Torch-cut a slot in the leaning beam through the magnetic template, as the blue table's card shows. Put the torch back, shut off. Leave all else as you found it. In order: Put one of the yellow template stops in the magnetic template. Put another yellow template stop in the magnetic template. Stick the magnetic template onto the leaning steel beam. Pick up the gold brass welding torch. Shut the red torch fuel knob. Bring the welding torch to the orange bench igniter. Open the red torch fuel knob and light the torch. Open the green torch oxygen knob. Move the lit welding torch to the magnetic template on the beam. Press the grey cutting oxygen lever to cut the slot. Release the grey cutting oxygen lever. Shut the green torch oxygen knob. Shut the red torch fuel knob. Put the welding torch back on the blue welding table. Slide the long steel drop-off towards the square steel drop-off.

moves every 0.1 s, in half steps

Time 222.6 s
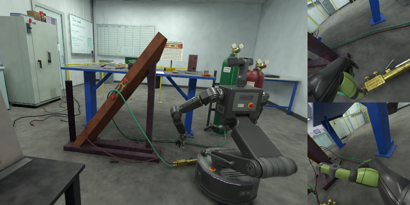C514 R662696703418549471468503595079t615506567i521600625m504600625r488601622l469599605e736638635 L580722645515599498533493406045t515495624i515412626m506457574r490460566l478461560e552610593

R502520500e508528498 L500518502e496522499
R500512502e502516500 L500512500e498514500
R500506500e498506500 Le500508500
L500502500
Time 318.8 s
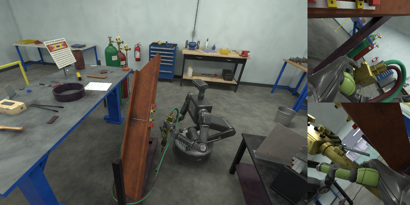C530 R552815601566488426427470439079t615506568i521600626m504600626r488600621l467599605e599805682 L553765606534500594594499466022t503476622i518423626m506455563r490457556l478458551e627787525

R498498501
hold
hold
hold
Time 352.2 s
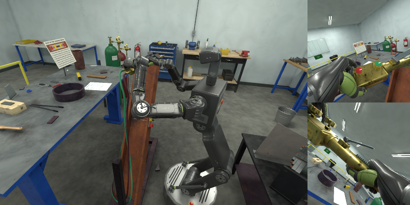C530 R480601579423557528443418509000t569560603i520533582m506528576r492525573l481525573e573652590 L459591522490579560576545454039t516489625i516415626m506455563r490458556l478459551e488614423

R511490501492500496500 B511536455
B508528466
B505520476
B503511487
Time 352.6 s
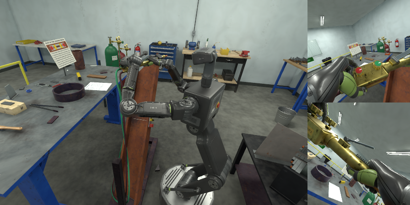C530 R482601583426557536443419513000t568560603i520533582m506528576r492525573l481525573e575652583 L455591528496579561572545447039t516489625i516415626m506455563r490458556l478459551e472613427

hold
hold
Rt496521487
Ri500498498
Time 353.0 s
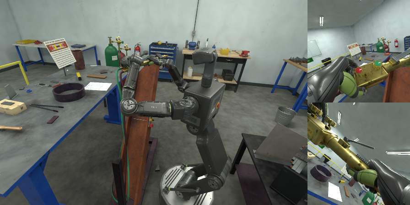C530 R483601584426557535444419514000t570560602i520533582m506528576r492525573l481525573e575652583 L456591529495579561571545446039t516489625i516415626m506455563r490458556l478459551e470613427

Rt496521486
Rt496521486
R503490495t498519487
Rl502500495
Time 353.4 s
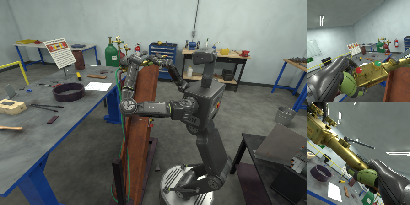C530 R481601583426557536443419513000t572560601i520533582m506528576r492525573l482525574e575651583 L455591528496579561572545447039t516489625i516415626m506455563r490458556l478459551e471614427

hold
Lt504464491r500499500
R508490498494500489500 L506496498500500500500
R504486499 L503494501
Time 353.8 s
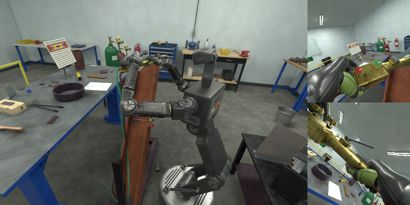C530 R482601583427558536442420512000t572561601i520533582m506528575r492525573l482525574e575650583 L455591528496580560572544446039t516489624i516415626m506455563r490457556l478458551e471613427

R496478506 L493482511503502503500
R488472514493502498500 L485470518504502505500
R481466519496502501500 L478464524506502506500
R478462522496502501500 L475462527506504506500
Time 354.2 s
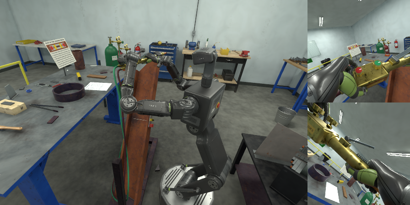C530 R477596587427558538442419512000t573561600i520534582m506528575r492525573l482525574e572646583 L450587532496579561570546446039t517489624i516415626m506455563r490457556l478458551e470612431

R478462522496504501500 L475462527506504506500
R479460521496504501500 L475460527507502508500
R479460519496502501500 L475460527507502508500
R479458519499502503500 L475460527506502506500t502463492
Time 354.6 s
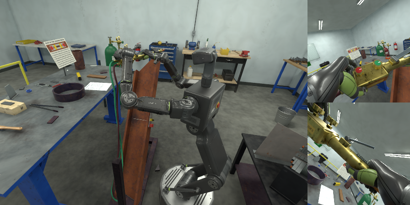C530 R471589593427555540445418512000t573561600i520534582m506528575r492525573l482525574e568640583 L443580538495577563568549445039t517489624i516415626m506455563r490457556l478458551e470609438

R477460520499504503500 L475462527506502506500
R478462522498504501500 L475462527507502508500
R479460519496502501500e492476501 L475460527507504508500
R479460519497502503500e497470505 L475460527506504506500e508476539
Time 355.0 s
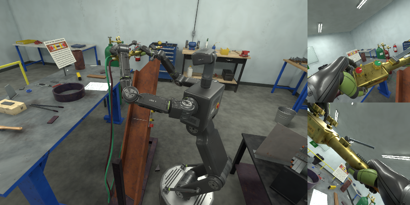C530 R466583598426551543447416510000t573561600i520534582m506528575r492525573l482525574e565634582 L436575543494576565565552445039t517490624i516415626m506455563r490457556l478458551e472605446

R481460521496504501500 L479462526508502506500
R483454518498504501500 L480456523509502508500
R485472513497502499500 L483472520
R490474509e495488497 L488474516506502504500e512488524
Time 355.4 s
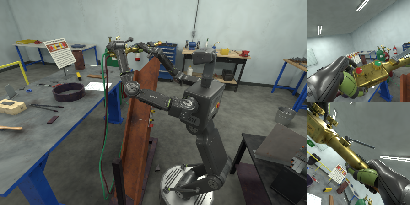C530 R460577603426548546450414510000t573561600i520534582m506528575r492525573l482525574e563627581 L430569549493574567563555445039t516490624i516416626m506455563r490457556l478458551e474600453

R499480503e497496499 L499480509e506492519
Re500502500 L506486500
Re503504503
Re503502503 Lt502463492
